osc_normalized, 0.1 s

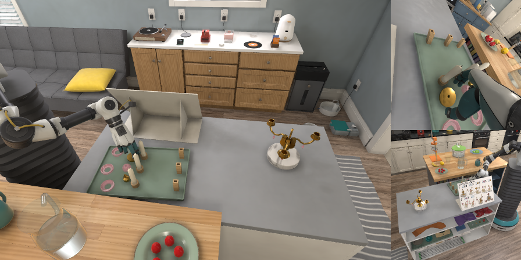R 313 -581 55, 0 5 -100, -9 -99 -5, 63, tips 15 8 124, 23 86 126, 6 86 126, -10 40 66, -22 39 60. Base. Camera 73 -1291 798, 49 55 -68, 73 -68 -3

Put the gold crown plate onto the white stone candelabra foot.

[0.001, -0.003, -0.010, -0.001, -0.006, -0.005, -0.32, 0.000, 0.000, 0.000, 0.000, 0.000, 0.000, 0.000, 0.000, 0.000, 0.000, 0.000, 0.000, 0.000, 0.000, 0.000, 0.000, 0.000, 0.000]
